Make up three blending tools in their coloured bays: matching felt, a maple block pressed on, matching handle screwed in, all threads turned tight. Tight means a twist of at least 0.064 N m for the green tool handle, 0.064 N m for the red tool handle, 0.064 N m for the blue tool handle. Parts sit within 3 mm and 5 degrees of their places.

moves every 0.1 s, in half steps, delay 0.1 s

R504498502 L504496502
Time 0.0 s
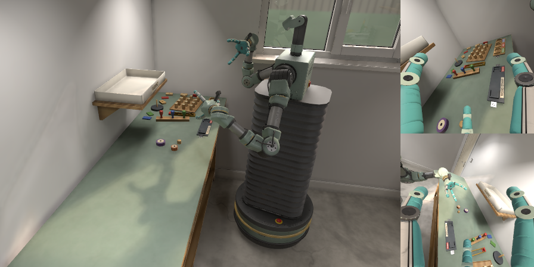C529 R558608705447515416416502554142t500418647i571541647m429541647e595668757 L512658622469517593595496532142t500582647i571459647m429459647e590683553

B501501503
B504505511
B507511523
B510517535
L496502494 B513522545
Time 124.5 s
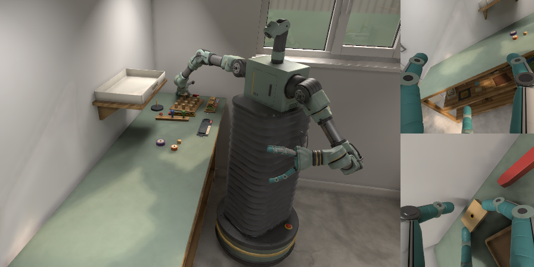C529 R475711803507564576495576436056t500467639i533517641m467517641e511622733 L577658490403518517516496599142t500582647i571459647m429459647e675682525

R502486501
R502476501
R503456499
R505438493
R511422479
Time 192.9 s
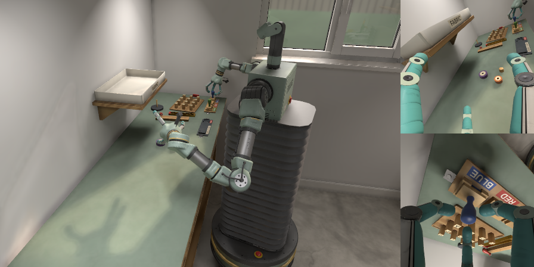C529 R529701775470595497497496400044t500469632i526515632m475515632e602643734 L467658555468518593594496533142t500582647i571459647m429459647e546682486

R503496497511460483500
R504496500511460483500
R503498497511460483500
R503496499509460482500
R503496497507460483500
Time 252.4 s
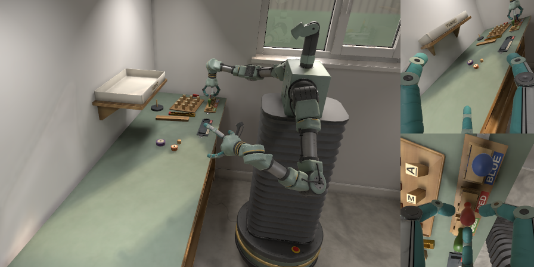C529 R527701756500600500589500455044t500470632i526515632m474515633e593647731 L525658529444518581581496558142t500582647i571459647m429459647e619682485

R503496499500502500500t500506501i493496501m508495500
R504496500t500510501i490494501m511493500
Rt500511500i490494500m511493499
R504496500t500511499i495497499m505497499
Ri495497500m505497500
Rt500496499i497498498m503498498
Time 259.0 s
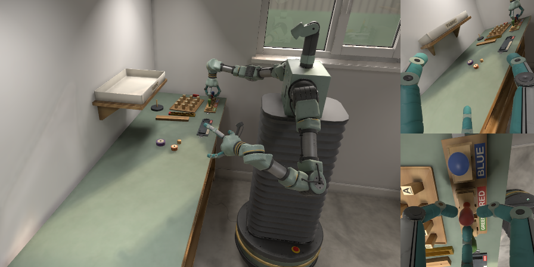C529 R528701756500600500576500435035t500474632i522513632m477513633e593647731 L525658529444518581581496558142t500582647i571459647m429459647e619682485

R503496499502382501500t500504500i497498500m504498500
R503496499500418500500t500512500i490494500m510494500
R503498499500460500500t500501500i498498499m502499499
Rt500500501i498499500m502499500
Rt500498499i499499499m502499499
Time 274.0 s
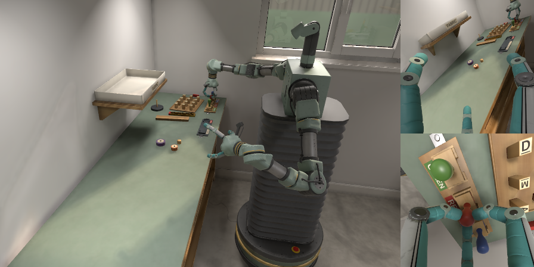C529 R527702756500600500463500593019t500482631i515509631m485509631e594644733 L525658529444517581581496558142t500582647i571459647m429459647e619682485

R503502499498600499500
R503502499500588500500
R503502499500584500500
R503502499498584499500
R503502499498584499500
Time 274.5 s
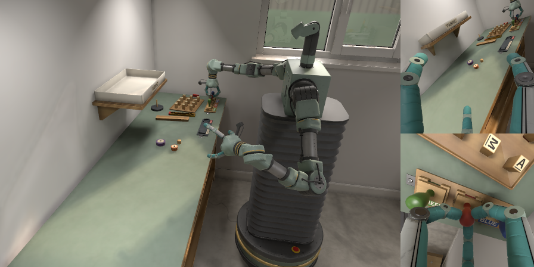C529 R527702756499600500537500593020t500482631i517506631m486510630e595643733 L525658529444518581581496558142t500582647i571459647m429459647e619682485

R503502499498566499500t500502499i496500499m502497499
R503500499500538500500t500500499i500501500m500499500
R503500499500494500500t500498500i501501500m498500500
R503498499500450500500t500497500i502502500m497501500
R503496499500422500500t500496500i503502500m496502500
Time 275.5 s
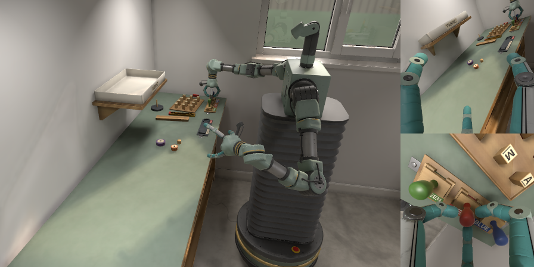C529 R527702756500600500498500600031t500476633i521511632m480512632e594643733 L525658529444518581581496558142t500582647i571459647m429459647e619682485

R503496499i495498500m504497500
Rt500499499i499500499m501500499
Rt500502498i496498497m504498497
Rt500504497i493496495m508496495
Rt500506496i492495494m509496494
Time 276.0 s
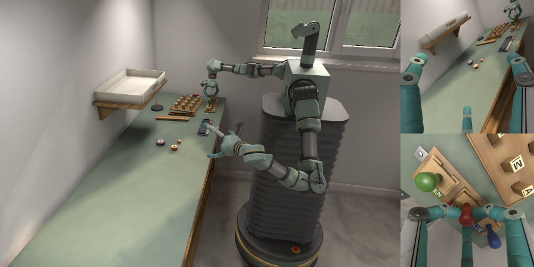C529 R527702756500600500486500599021t500480632i515509633m484509633e594643733 L525658529444518581581496558142t500582647i571459647m429459647e619682485

Rt500505497m508496495
R503498499500516500500
R503498499500538500500
R503498499500558500500
R503500499500566500500
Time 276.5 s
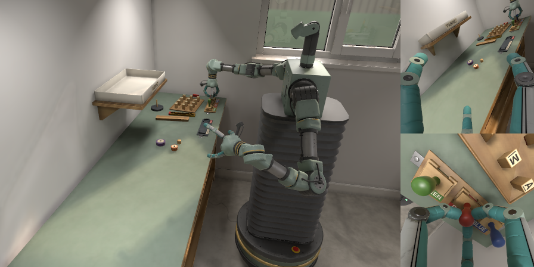C529 R528702756500600500500500600019t500481632i516507632m486509632e594643733 L525658529444518581581496558142t500582647i571459647m429459647e619682485

R503500499500568500500
R503502499499570502500i490500496m505493496
R501502498497570501500
R501500498498570499500m504490496
R501502498498556499500
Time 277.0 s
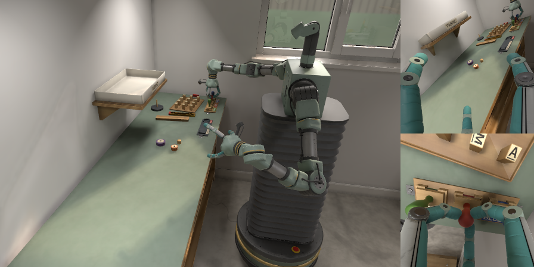C529 R528703756500600500552500586019t500481632i515506632m487512632e595643733 L525658529444518581581496558142t500582647i571459647m429459647e619682485

R502504496i492500496m503489495
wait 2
R502502496500500500500i493499497
Rt500502499i496500499m502495498
Rt500499500i500499500m500501500
Rt500498500i501501500m499501500
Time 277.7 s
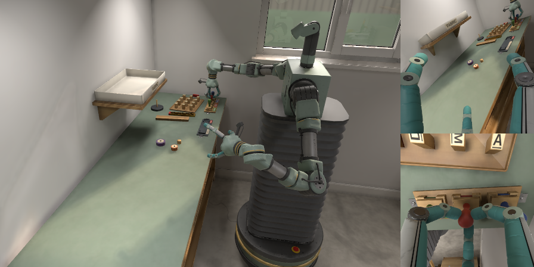C529 R528703756500600500567500574020t500480632i515507631m486511632e594642733 L525658529444518581581496558142t500582647i571459647m429459647e619682485

Rt500497500i502501500m497502500
Rt500496500i503502500m496502500
Rt500493500i508505500m493503500
Rt500496501m493501501
Ri505504501
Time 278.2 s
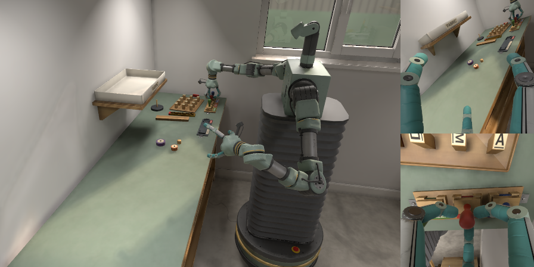C529 R527703756500600500567500574033t500474632i521510632m481514632e594643733 L525658529444518581581496558142t500582647i571459647m429459647e619682485

hold
R503496499
R503490499i500501500
R503478499
R503464499
R503450499501498503500t500495500i504502500m495502500
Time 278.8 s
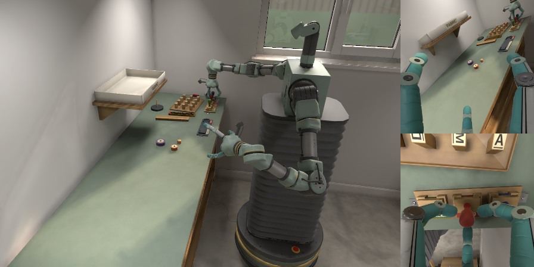C529 R528702756500600500567500574038t500473633i524513632m477514633e594642733 L525658529444518581581496558142t500582647i571459647m429459647e619682485

R505434498505494504500
R509424495508490507500i503502500
R510422491513486512500
R513428490516482515500
R515438489520478519500
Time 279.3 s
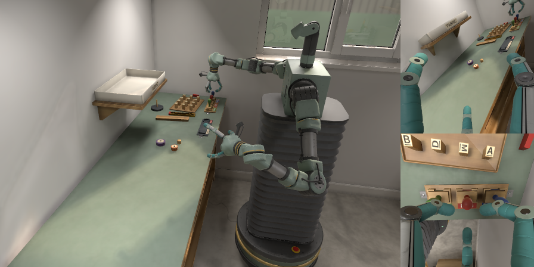C529 R528688755495600505563499578047t500468633i527516632m472516633e599637737 L525658529444518581581496558142t500582647i571459647m429459647e619682485

R516448487522476520500
R516456487524474521500
R516462487525474519500
R516468487527474518500
R516470487527476518500
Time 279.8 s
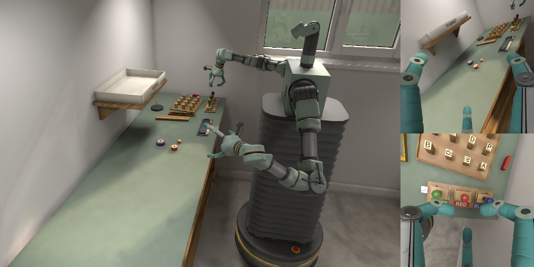C529 R531677753478596520548493588048t500468633i527516632m472516633e613633743 L525658529444518581581496558142t500582647i571459647m429459647e619682485

R513474488524478516500
R513480490521482513500
R509486493516488509500
R507490494511492505500
hold
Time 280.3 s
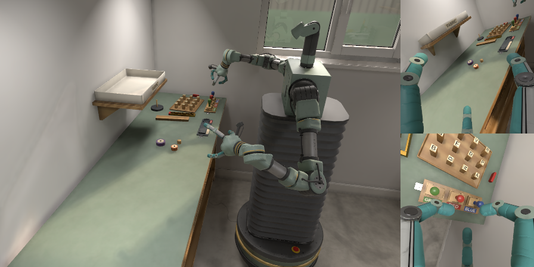C529 R533672751464587532535481592048t500468633i527516632m472516633e622632746 L525658529444518581581496558142t500582647i571459647m429459647e619682485

hold
hold
hold
hold
hold
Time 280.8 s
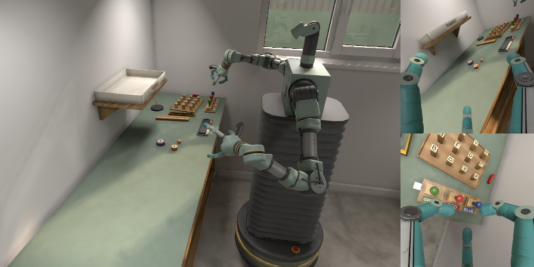C529 R533671750463587533533479592048t500468633i527516632m472516633e623631746 L525658529444518581581496558142t500582647i571459647m429459647e619682485

hold
hold
hold
hold
hold
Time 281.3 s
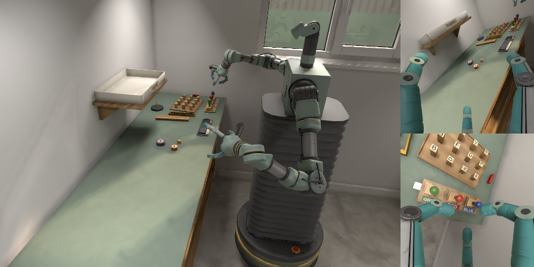C529 R533671750463587533533479592048t500468633i527516632m472516633e623631746 L525658529444518581581496558142t500582647i571459647m429459647e619682485

done
